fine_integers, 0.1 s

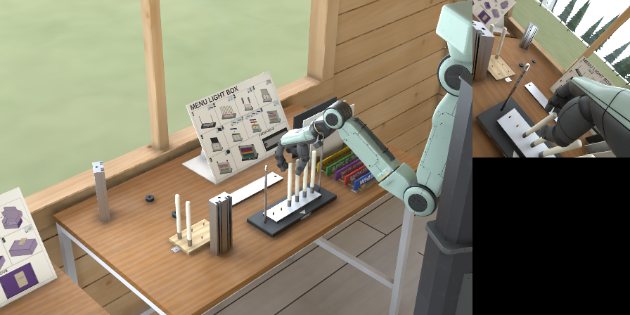R 428 340 181, 6 4 -100, 69 72 6, 29, tips 20 32 149, 31 80 150, 8 80 150, -13 48 79. Base. Camera -1341 904 1344, 84 -18 -52, -21 -98 -1
42800,33953,18065,11612,28765,831,2883,1962,3213,14862,3078,8008,14979,812,8005,14957,-1325,4847,7931,0,0,0

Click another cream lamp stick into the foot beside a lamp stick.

42825,34058,19755,11613,28763,834,3270,1958,3036,14862,3083,8226,14999,804,8220,14961,-1328,4847,7949,-2,0,1
